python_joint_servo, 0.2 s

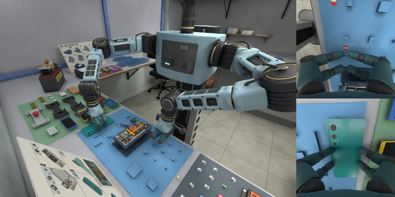R joints 88 43 -112 90 -92 67 -41, 498 -212 9, 0 0 -100, -1 -100 0, 55, tips 18 -35 118, 19 36 118, -19 36 118, -19 -35 118. L joints 93 42 -120 125 -106 58 91, 344 100 15, 1 -13 -99, 100 8 0, 6, tips 19 11 109, 19 -11 109, -19 -11 109, -19 11 109. Torso joints 704. Base. Camera 725 354 506, -64 -57 -52, -67 74 0
right.servo_j([1.535, 0.743, -1.949, 1.578, -1.608, 1.165, -0.710])
right.gripper.move(0.055)
right.move_thumb(0.018, -0.035, 0.118)
right.move_index(0.019, 0.036, 0.118)
right.move_middle(-0.019, 0.036, 0.118)
right.move_ring(-0.019, -0.035, 0.118)
left.servo_j([1.622, 0.730, -2.099, 2.179, -1.843, 1.012, 1.581])
left.gripper.move(0.006)
left.move_thumb(0.019, 0.011, 0.109)
left.move_index(0.019, -0.011, 0.109)
left.move_middle(-0.019, -0.011, 0.109)
left.move_ring(-0.019, 0.011, 0.109)
torso.move(0.704)
base.move(0.000, 0.000, 0.000)

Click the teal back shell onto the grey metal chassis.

right.servo_j([1.541, 0.748, -1.946, 1.586, -1.605, 1.172, -0.710])
right.gripper.move(0.039)
right.move_thumb(0.018, -0.030, 0.116)
right.move_index(0.019, 0.027, 0.117)
right.move_middle(-0.019, 0.028, 0.117)
right.move_ring(-0.019, -0.027, 0.116)
left.move_thumb(0.019, 0.011, 0.110)
